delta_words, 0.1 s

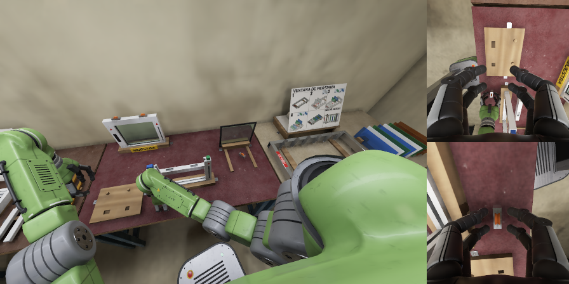R -248 768 258, 0 100 0, 9 0 -100, 32, tips 18 -23 146, 18 24 146, -18 24 146, -18 -24 146. L -511 538 244, 0 100 0, -18 0 98, 40, tips 18 28 147, 18 -28 146, -18 -29 146, -18 28 147. Base. Camera 802, 0 75 66, 100 0 0

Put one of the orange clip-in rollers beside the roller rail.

R down 10 tipaway 0 close 23t500512496i500482494m500482494r500518494 L right 0 open 1i500500500m500500500r500500500 B500500500
